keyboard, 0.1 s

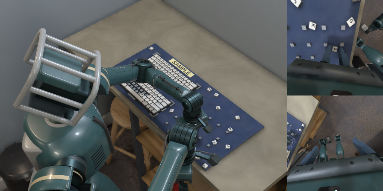R 36 1107 699, 0 100 0, -5 0 -100, 110. L 90 1367 1057, 0 100 -1, -91 0 -41, 24. Base. Camera 1395, -5 72 69, 100 7 0

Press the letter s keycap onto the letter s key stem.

-
